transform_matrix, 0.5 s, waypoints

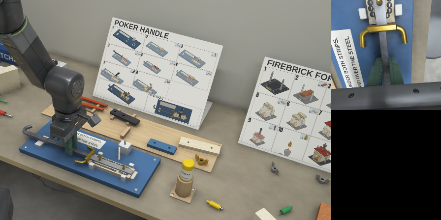R 311 -277 36, 0 0 -100, -82 58 0, 12. Base. Camera -494 -298 772, 77 -24 -59, -23 -97 10
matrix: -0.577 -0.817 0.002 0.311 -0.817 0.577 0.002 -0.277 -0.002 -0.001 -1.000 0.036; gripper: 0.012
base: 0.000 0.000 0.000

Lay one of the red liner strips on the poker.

matrix: -0.578 -0.816 0.002 0.311 -0.816 0.578 0.001 -0.277 -0.002 -0.001 -1.000 0.036; gripper: 0.027
